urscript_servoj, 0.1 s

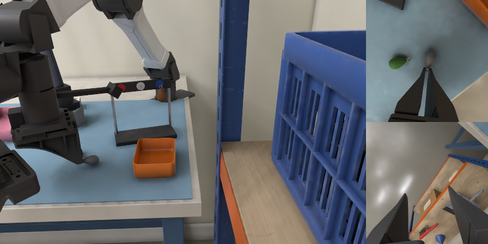R joints -1 28 70 85 87 0, 398 -294 116, -6 6 -100, 3 100 6, 75. L joints 71 42 68 70 90 -41, 222 -81 24, -1 1 -100, 93 -37 -1, 8. Camera 712 -300 314, -64 66 -41, 72 69 -2
servoj([-0.0141, 0.4950, 1.2282, 1.4785, 1.5106, 0.0078]) # right
rq_move(0) # right
servoj([1.2378, 0.7402, 1.1908, 1.2212, 1.5690, -0.7086]) # left
rq_move(229) # left

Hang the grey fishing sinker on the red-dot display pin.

servoj([1.2378, 0.7365, 1.1687, 1.2433, 1.5689, -0.7086]) # left
rq_move(231) # left
